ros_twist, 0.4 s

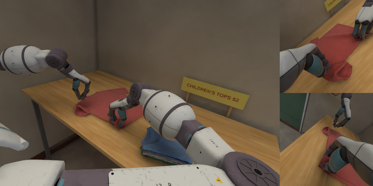R 651 -98 821, 0 2 -100, 19 98 2, 25, tips 21 40 152, 29 85 155, 6 86 154. L 670 180 878, -11 2 -99, -93 36 11, 0, tips 19 -51 152, 30 -65 155, 6 -64 155. Base. Camera 126 -459 1321, 81 38 -44, 47 -88 9

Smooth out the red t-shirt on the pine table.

right_twist: {linear: {x: 0.001, y: -0.001, z: 0.011}, angular: {x: 0.00, y: 0.00, z: 0.00}}
right_gripper: {position: 0.031}
right_thumb: {thumb_x: -0.001, thumb_y: -0.010, thumb_z: 0.001}
right_index: {index_x: 0.000, index_y: 0.005, index_z: 0.000}
right_middle: {middle_x: 0.000, middle_y: 0.004, middle_z: 0.000}
left_twist: {linear: {x: -0.008, y: -0.001, z: 0.000}, angular: {x: -0.01, y: -0.03, z: 0.11}}
left_gripper: {position: 0.004}
left_thumb: {thumb_x: 0.001, thumb_y: 0.024, thumb_z: 0.003}
left_index: {index_x: 0.001, index_y: -0.021, index_z: 0.003}
left_middle: {middle_x: -0.003, middle_y: -0.024, middle_z: 0.001}
cmd_vel: {linear: {x: 0.000, y: 0.000}, angular: {z: 0.000}}
